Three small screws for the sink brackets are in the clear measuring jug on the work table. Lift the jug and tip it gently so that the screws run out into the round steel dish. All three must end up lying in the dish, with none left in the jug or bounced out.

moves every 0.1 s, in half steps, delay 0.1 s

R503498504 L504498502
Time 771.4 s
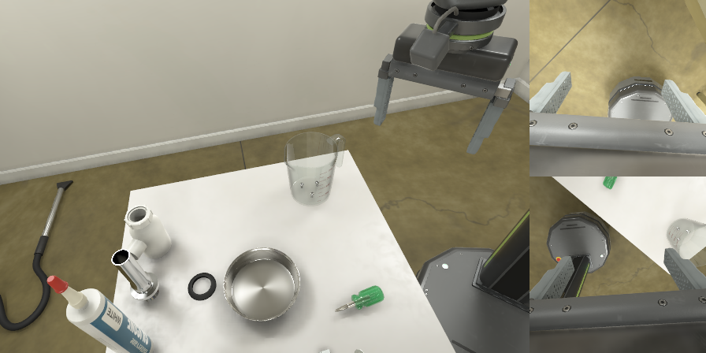C547 R548575336500600500418500557110e554460379 L628636191500600500418500557110e675583247

R494500508499506502500
R478502514498514504500
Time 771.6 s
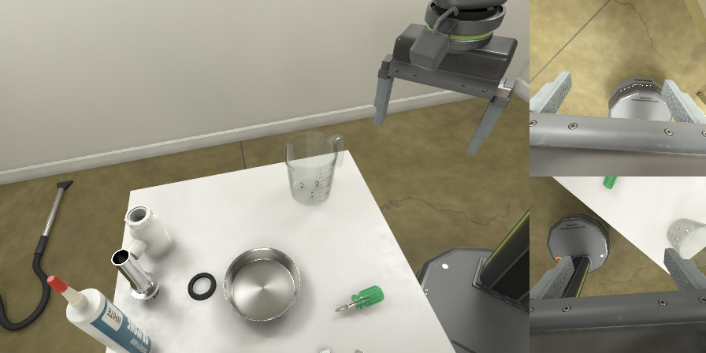C547 R547575336500600500419500559110e553461381 L628636190500600500418500557110e675583247

R457510523497522505500
R438522534496528507460 L501498503
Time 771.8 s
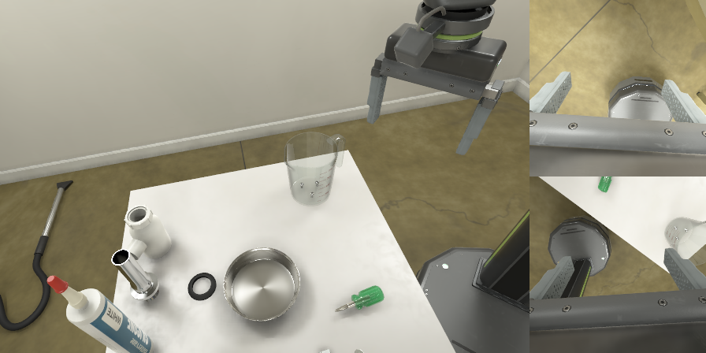C547 R543576338498600499424499565110e549466388 L628636190500600500418500557110e675583247

R431538544495530511460
R432550551493526514460
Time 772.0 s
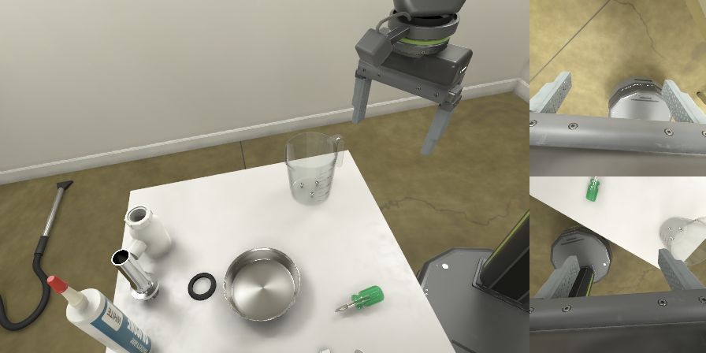C547 R535580343494600497432498573081e544476399 L628636191500600500418500557110e675583247

R440560553493520519461
R448570550493514523500e486624587
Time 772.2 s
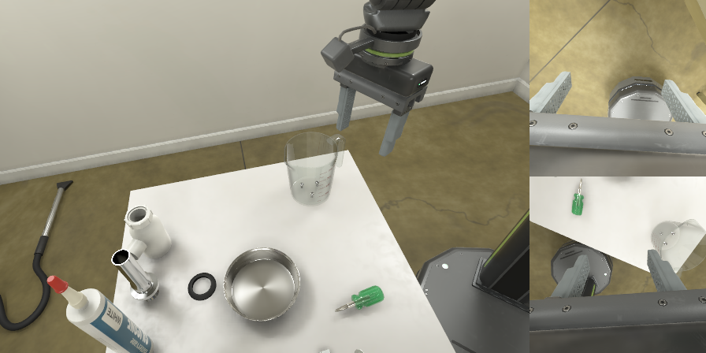C547 R528587348488599495438496579070e541492412 L627636191500600500418500557110e675583247

R456570543490510529500e502628577
R464564531489510532500e517656582
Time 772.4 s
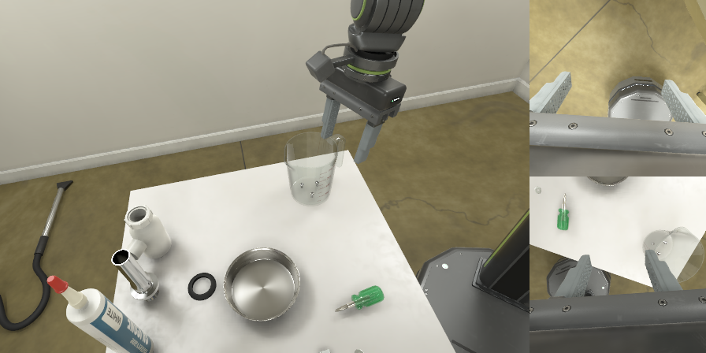C547 R522596352478597492442493581050e541506420 L628636191500600500418500557110e675583247

R474554521488512534500
R481544511488514534500
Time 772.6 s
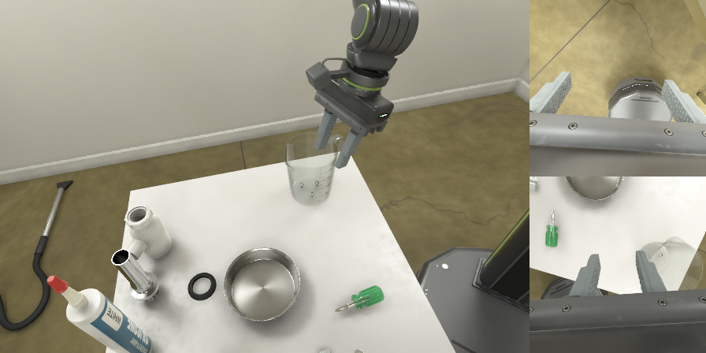C547 R519602355466593489447490584042e544523428 L628636191500600500418500557110e675583247

R486532502487516531500
R490524497487518531500
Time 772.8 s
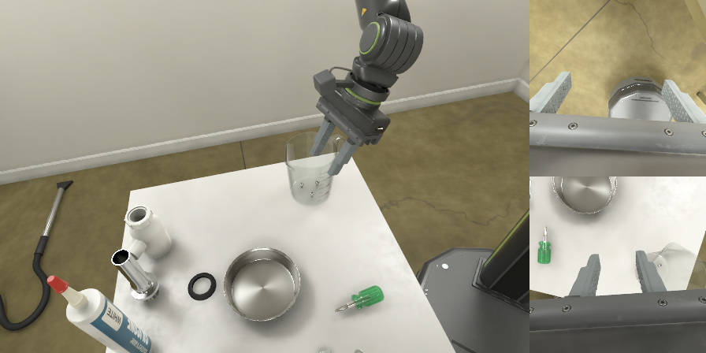C547 R517606355455588487453489588042e550540433 L628636191500600500418500557110e675583247

R496516498489520530500
R500508500489522528500
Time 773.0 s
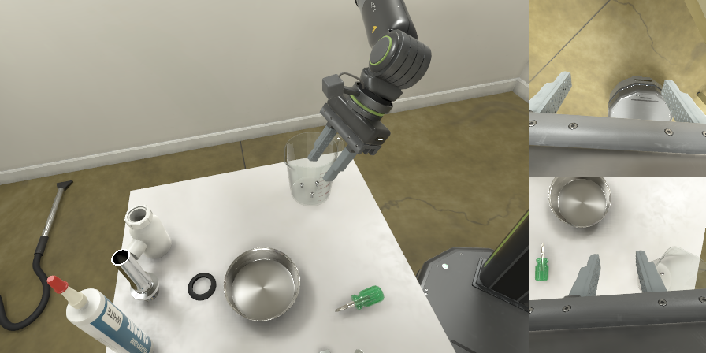C547 R516609355444582487461488591042e557555434 L628636191500600500418500557110e675583247

R500504504489524526500
R503502508490526524500
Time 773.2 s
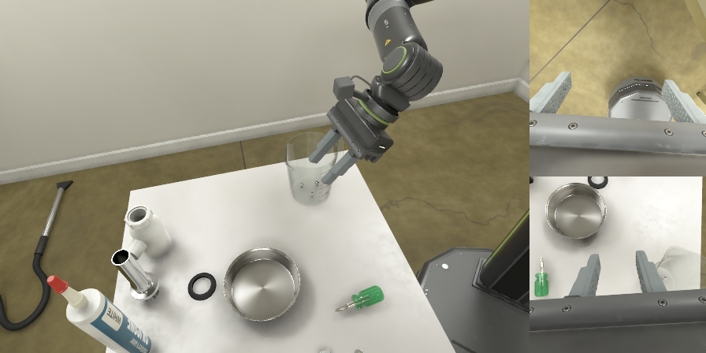C547 R516609355435575490471488595042e563566433 L628636191500600500418500557110e675583247

R508498511491528522500
R511496514492528521500
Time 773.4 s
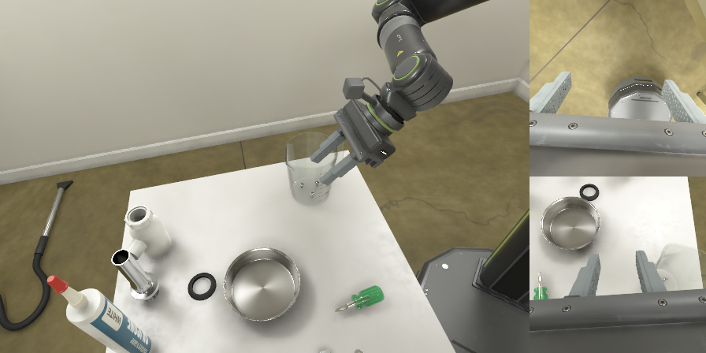C547 R516609356428570494482490598042e571576431 L628636191500600500418500557110e675583247

R514498518493530519500
R516498521493532519500
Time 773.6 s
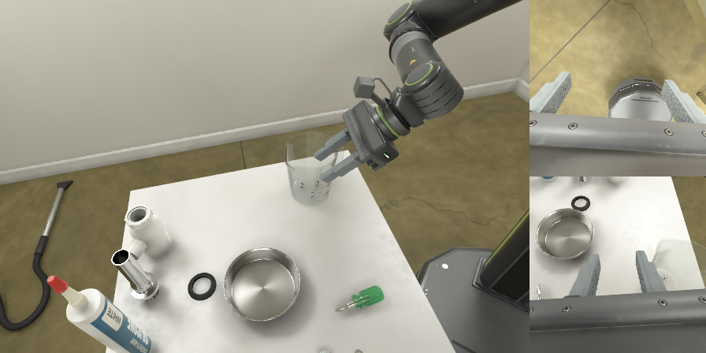C547 R518609358423564501494491599042e578584428 L628636191500600500418500557110e675583247

R520498523494532517500
R522498527495534515500
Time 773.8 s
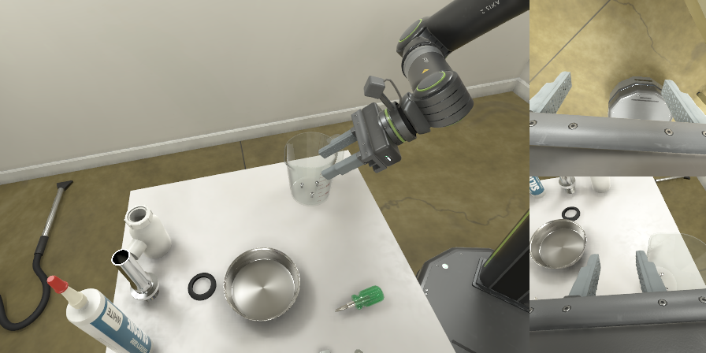C547 R520609360420559509507494600042e585591424 L628636191500600500418500557110e674583247

R526500528496534513500
R531502528496534512500
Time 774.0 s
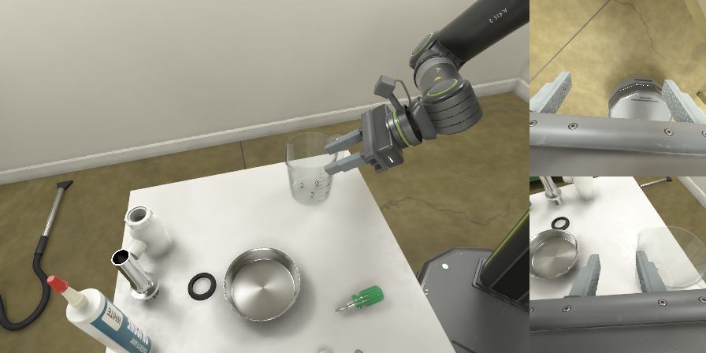C547 R523610364419555521523497597042e592596420 L628636191500600500418500557110e674583247

R532504529497536510500
R536506531500536509500
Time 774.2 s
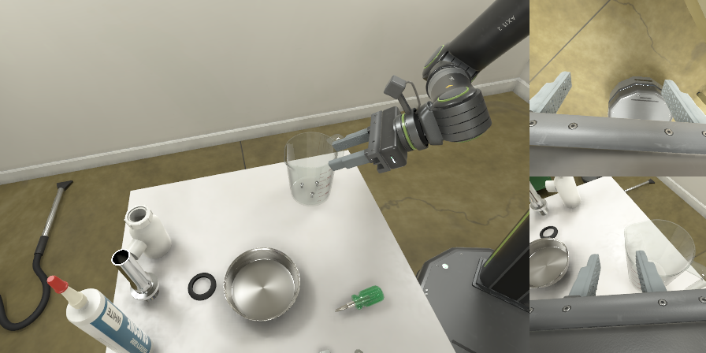C547 R526610366420553529533499594042e599600415 L628636191500600500418500557110e674583247

R538510532500536509500
R540514533500536509500
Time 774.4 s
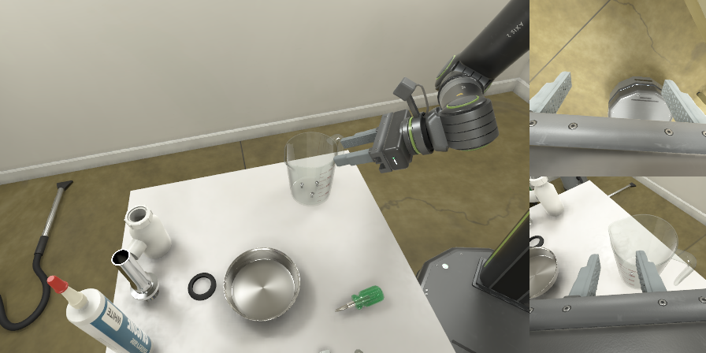C547 R530611370423550540546500589042e605604410 L628636191500600500418500557110e674583247

R542516532500534509500
R542520532503534508500
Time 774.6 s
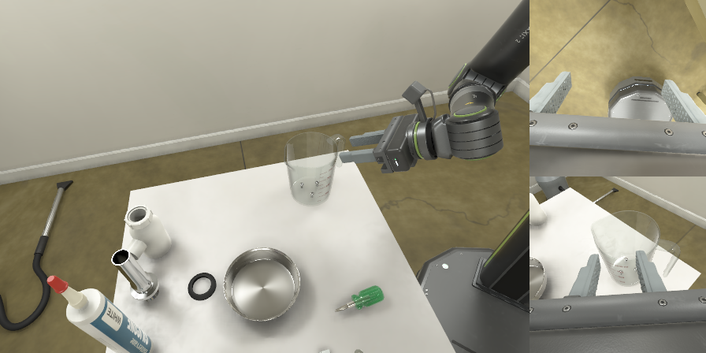C547 R534613373428548550557502582042e611606406 L628636191500600500418500557110e674583247

R542528532505536509500
R542538532506536510500
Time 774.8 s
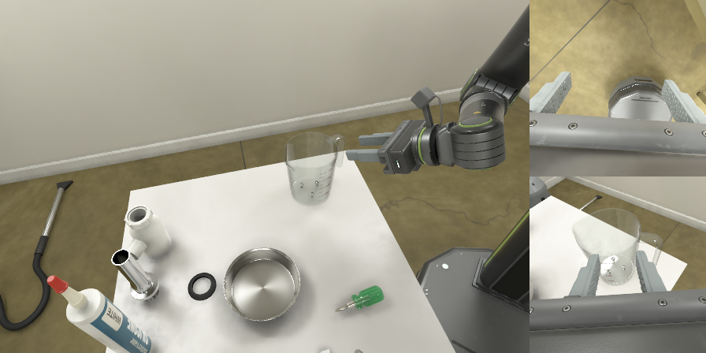C547 R539616377434545560568502573042e616607403 L628636191500600500418500557110e674583247

R537544534508530511500
R527546536508524511500
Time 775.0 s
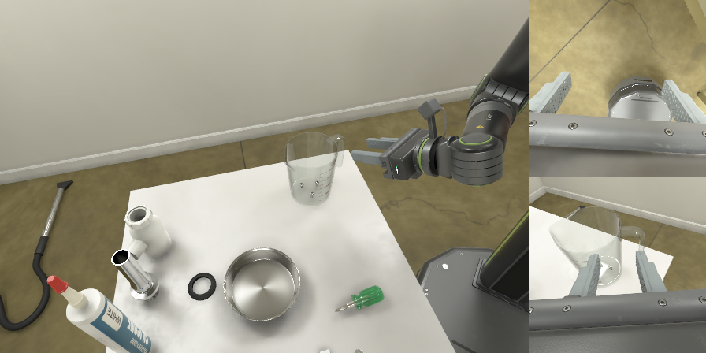C547 R543621380440540569576503565042e620607401 L628636190500600500418500557110e674583247

R517542533507518508500
R512534526506514505500
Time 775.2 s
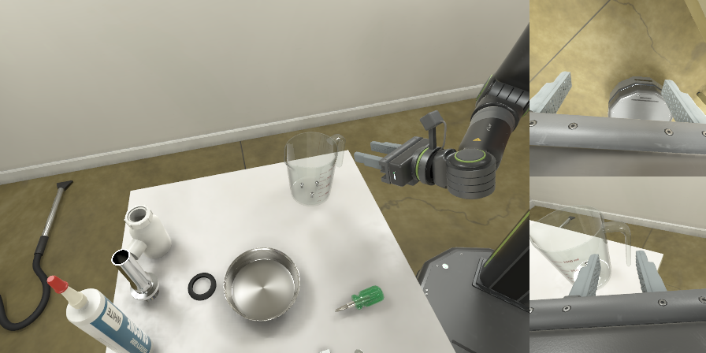C547 R545626383444536574581504559042e621607401 L628636191500600500418500557110e674583247

R507522517503508504500
hold
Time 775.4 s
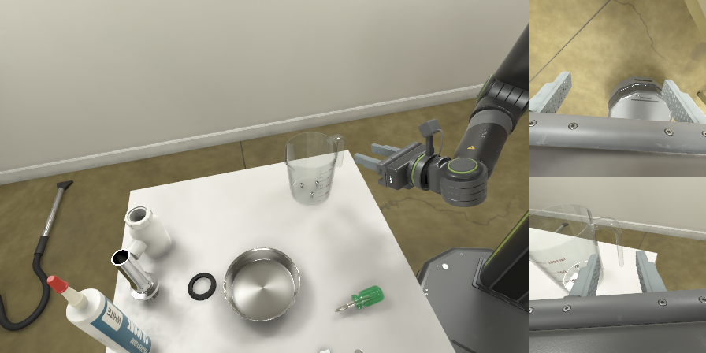C547 R546629386446534577583504556042e621607401 L628636191500600500418500557110e674583247

hold
hold
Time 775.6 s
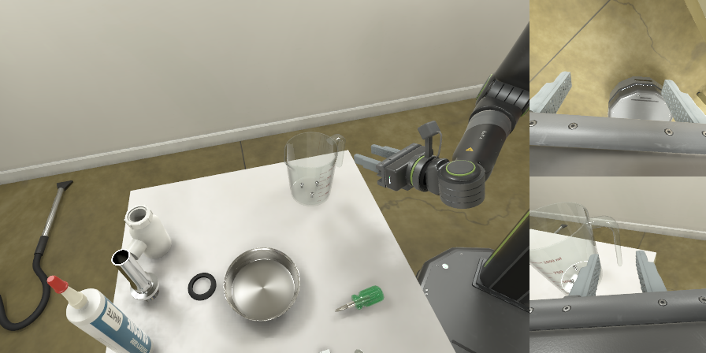C547 R546629385446534577583504556042e621607401 L628636191500600500418500557110e674583247

hold
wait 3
R493504514
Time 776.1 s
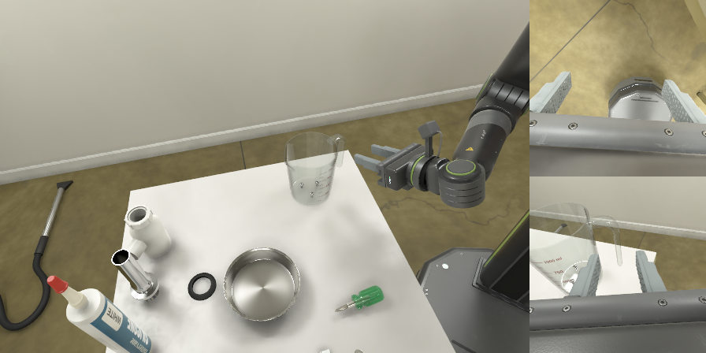C547 R546629385446534577583504556042e621607401 L628636191500600500418500557110e674583247

R481510529
R475514537
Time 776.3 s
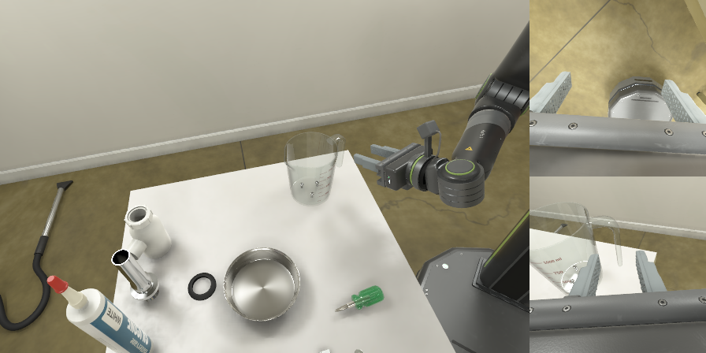C547 R544630388446534577583504556042e618606404 L628636190500600500418500557110e674583247

R472518542
R472518544
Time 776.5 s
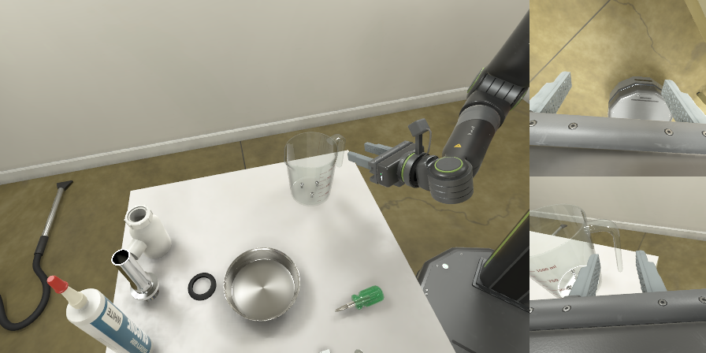C547 R541631392446534577583504556042e614605409 L628636191500600500418500557110e674583247

R472516542
R476514535
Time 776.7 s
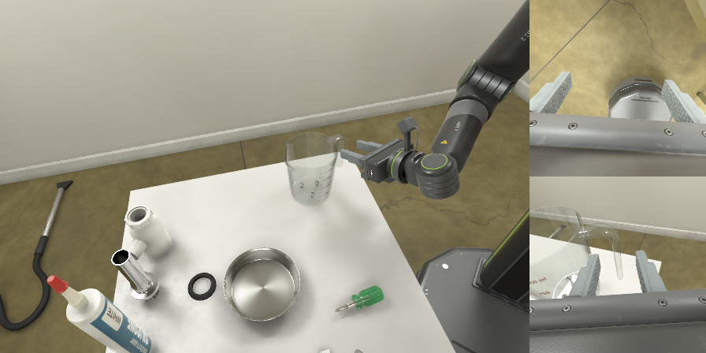C547 R538634396446534577583504556042e611603413 L628636191500600500418500557110e674583247

R482512527
R488508519
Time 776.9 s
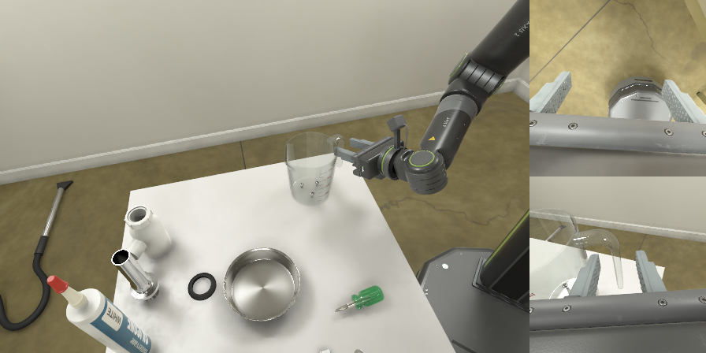C547 R535635400446534577583504556042e608601416 L628636191500600500418500557110e674583247

R494504513
hold
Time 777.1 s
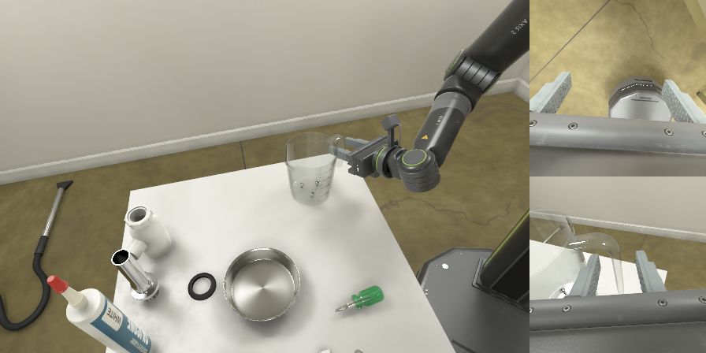C547 R534636402446534577583504556042e607601417 L628636191500600500418500557110e674583247

hold
R503498499500500500460
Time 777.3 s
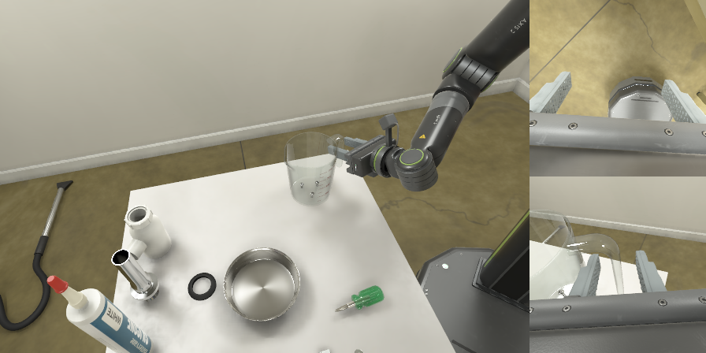C547 R534636402446534577583504556042e607600417 L628636191500600500418500557110e674583247

R502498501500500500460
R502498501500500500460
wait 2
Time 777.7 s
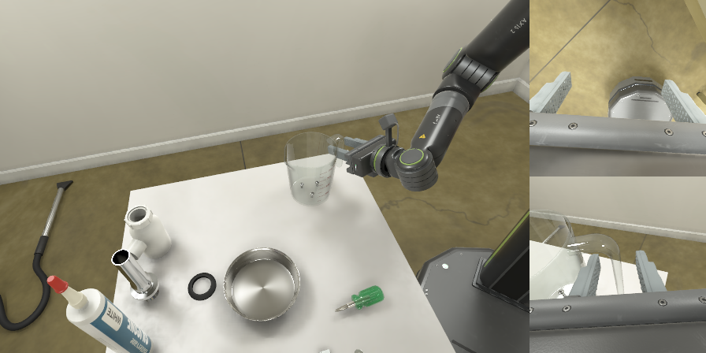C547 R534636402446534577583504556037e607600417 L628636191500600500418500557110e674583247

R502498501500500500470
hold
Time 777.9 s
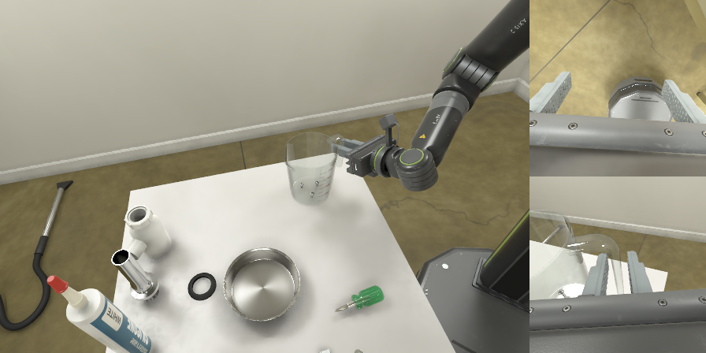C547 R534636402446534577583504556010e607600417 L628636191500600500418500557110e674583247

hold
hold
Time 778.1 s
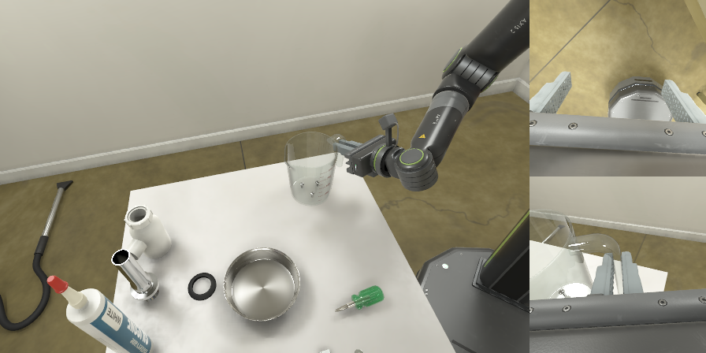C547 R534636402446534577583504556009e607600417 L628636191500600500418500557110e674583247

hold
hold
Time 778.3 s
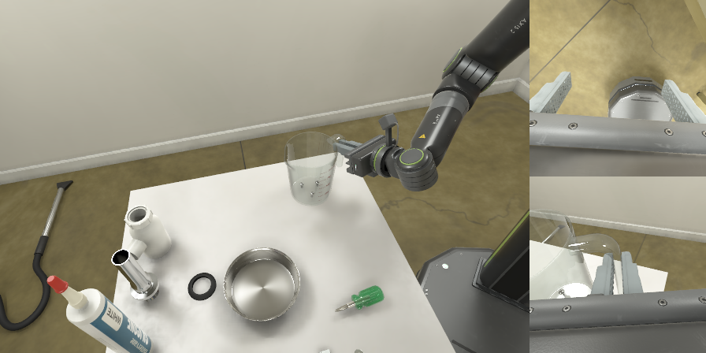C547 R534636402446534577582504556009e607600417 L628636191500600500418500557110e674583247

hold
R503486499
R503472499
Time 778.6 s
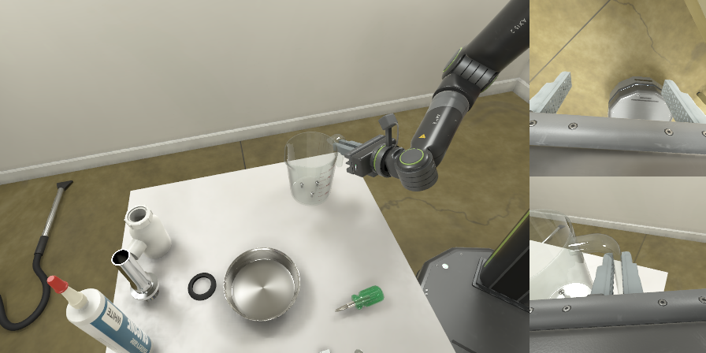C547 R534636402446534577583504556009e607600417 L628636191500600500418500557110e674583247

R503460499
R504452502
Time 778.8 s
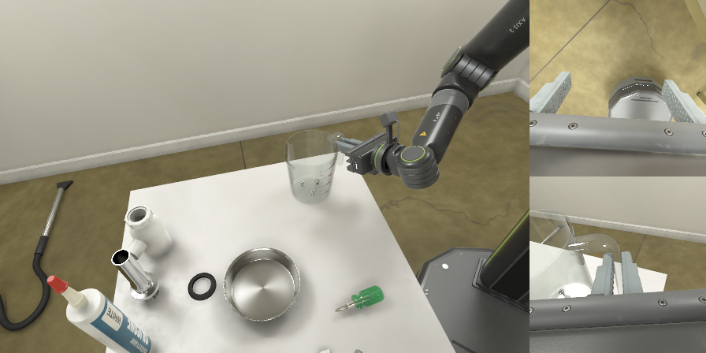C547 R534631402446535577583503556009e606599419 L628636191500600500418500557110e674583247

R502454501
R502462501
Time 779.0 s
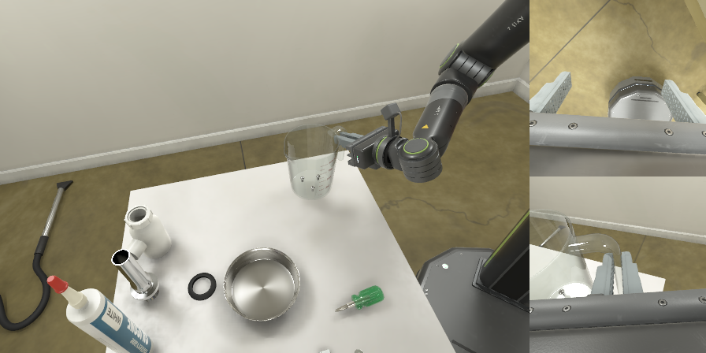C547 R534627402446535577582504556009e604598420 L628636191500600500418500557110e674583247

R502478501
hold
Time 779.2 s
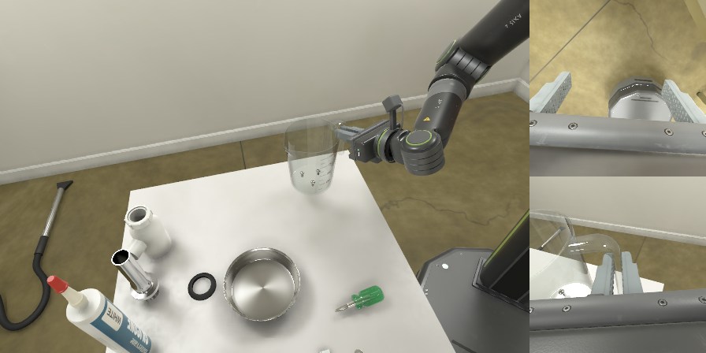C547 R534624402446535577583504556009e603597421 L628636191500600500418500557110e674583247

hold
R496490503503494499500
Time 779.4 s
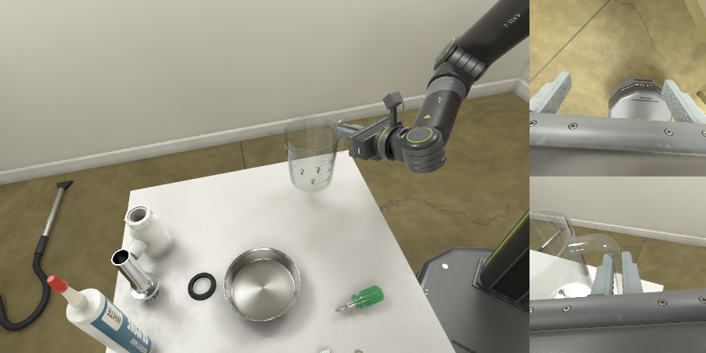C547 R534624402446534577583503556009e603597421 L628636191500600500418500557110e674583247

R489480504507486495500
R482472505511480487500
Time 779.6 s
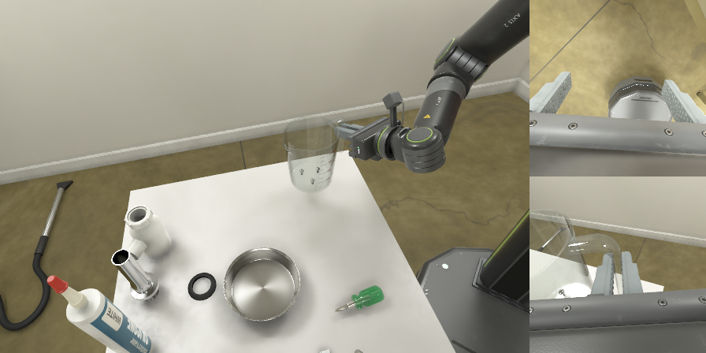C547 R533623402444534576581501559009e603596423 L628636191500600500418500557110e674583247

R475466505514476485500
R470462503516474486500
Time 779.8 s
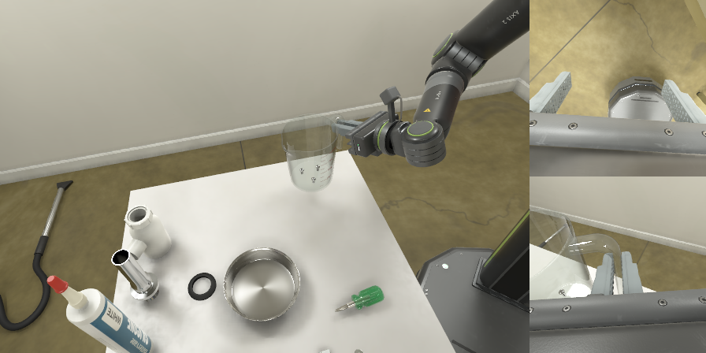C547 R529619403439534571573491567009e600593427 L628636191500600500418500557110e674583247

R467464499516472486500
R463464493518472486500
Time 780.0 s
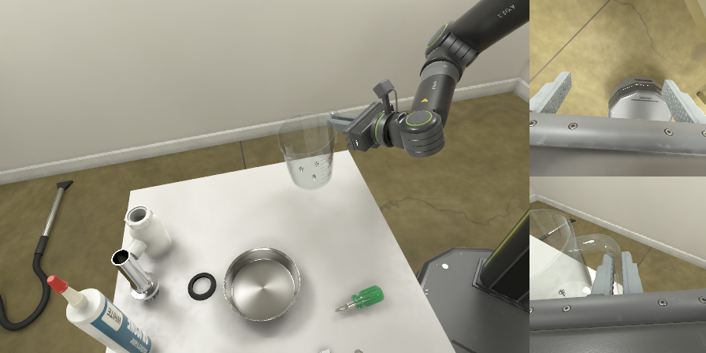C547 R526616403435533568567485572009e596589431 L628636191500600500418500557110e674583247

R461464488520474487500
R460468482521474488500
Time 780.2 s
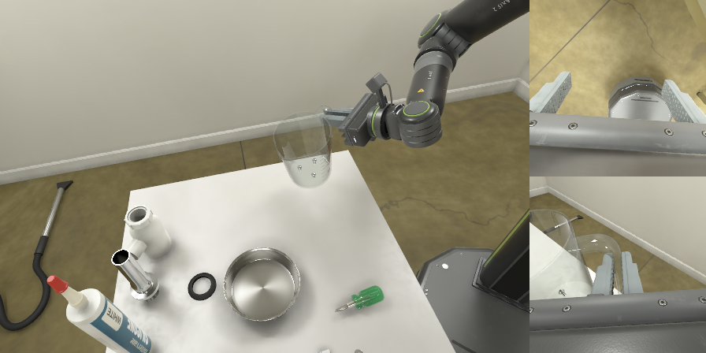C547 R522612402430533563558475578009e592585433 L628636191500600500418500557110e674583247

R459472475522476486500
R458474468524478487500
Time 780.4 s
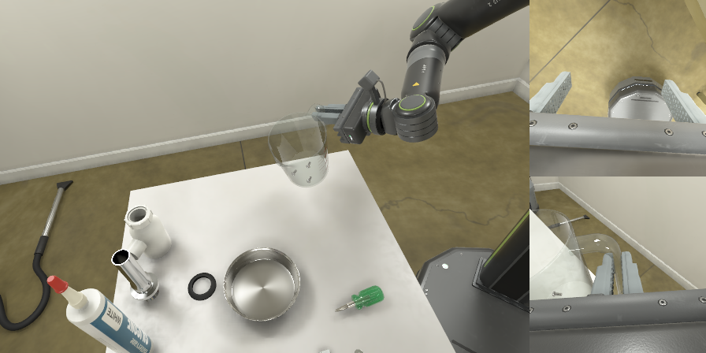C547 R517609400425531559549466580009e587583434 L628636191500600500418500557110e674583247

R458474459525478490500
R460476449528480489500
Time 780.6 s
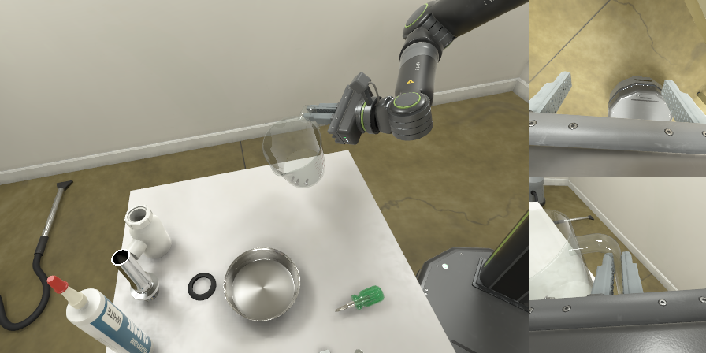C547 R512607396422530556540455580009e584583432 L628636191500600500418500557110e674583247

R464478442529484487500
R469482436530490488500
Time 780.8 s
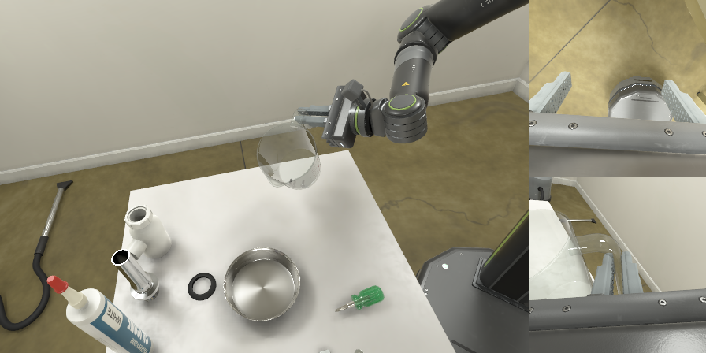C547 R507604390420528553532445577009e580587426 L628636191500600500418500557110e674583247

R475484429532494489500
R481488426534498490500
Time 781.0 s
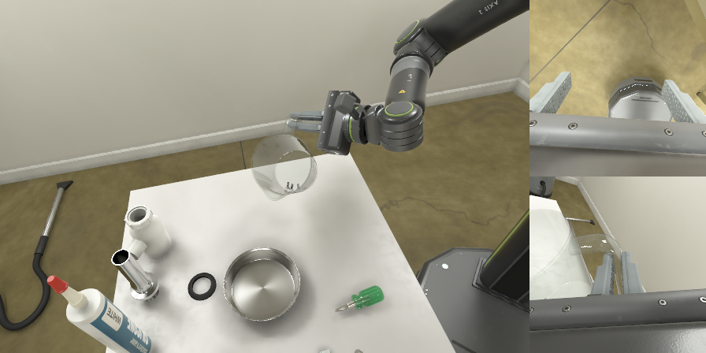C547 R503602381420525554525432568009e579593417 L628636191500600500418500557110e675583247

R486492424534500490500
R488494425532504489500
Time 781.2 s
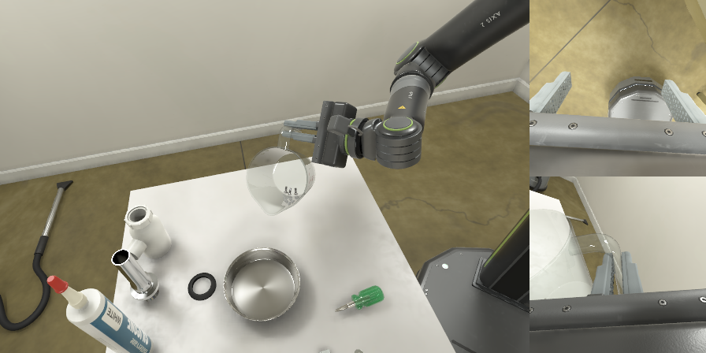C547 R501602375421522557523424561009e579599405 L628636191500600500418500557110e675583247

R490498426530508488500
R491502428531508486500
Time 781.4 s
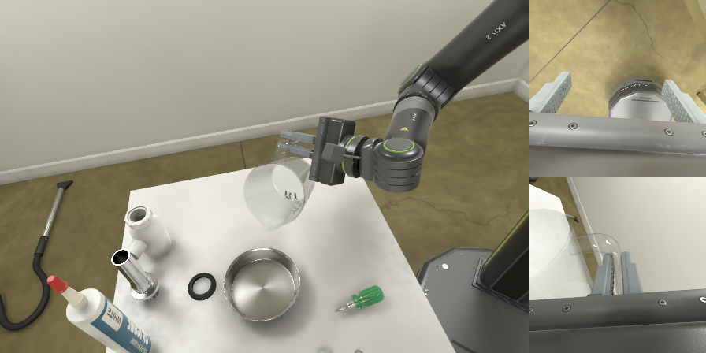C547 R499601366423518561521416551009e578603392 L628636191500600500418500557110e675583247

R491506433533508487500
R489508437533506487500
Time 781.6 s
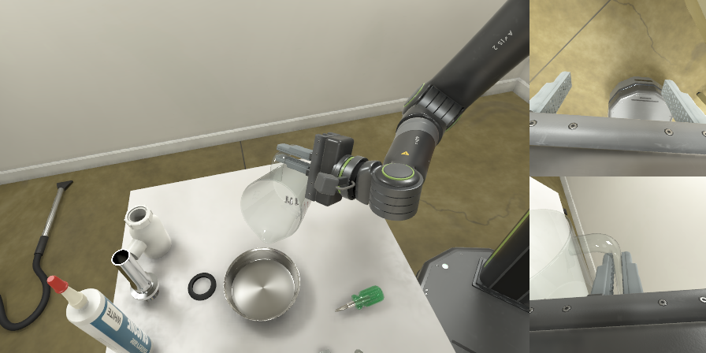C547 R498602358426514566518410539009e577605381 L628636191500600500418500557110e675583247

R486510442532504485500
R485510448532502485500
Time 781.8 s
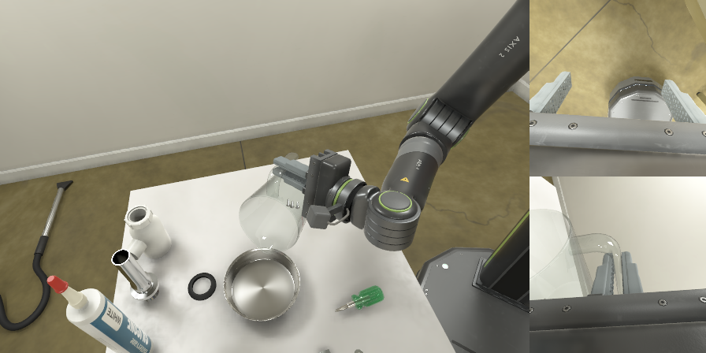C547 R496604351429509569513404526009e576605372 L628636191500600500418500557110e675583247

R485506454529502486500
R485500463526500488500
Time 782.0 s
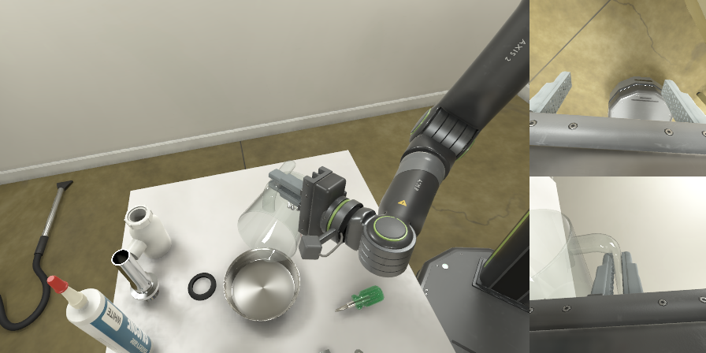C547 R494605346430505571508401514009e575604365 L628636191500600500418500557110e675583247

R487496471521498490500
R496496485512498495500
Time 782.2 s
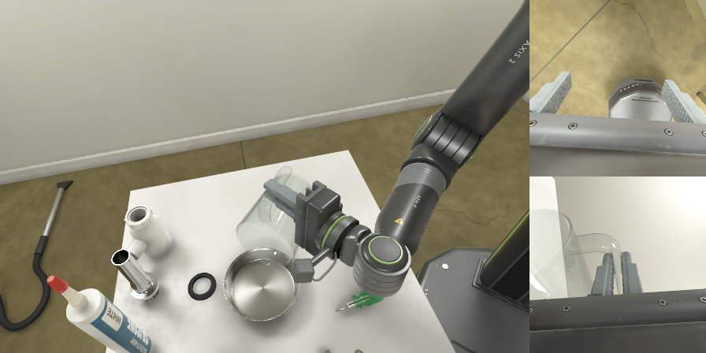C547 R492605342430501571503400505009e574603361 L628636190500600500418500557110e675583247

R502496496
R504496502500500500500
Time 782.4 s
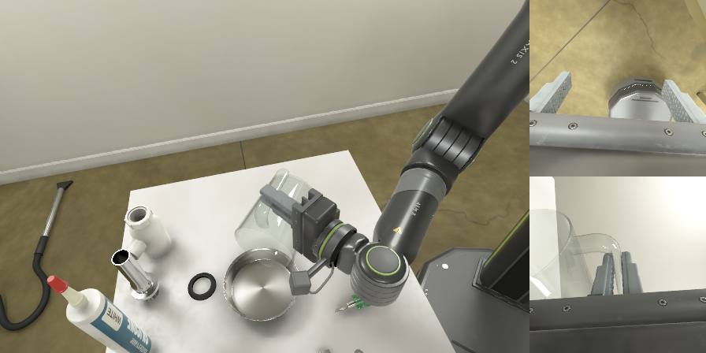C547 R491605340430500571501400502009e574603361 L628636191500600500418500557110e675583247

L504498502
R502498501503500499500
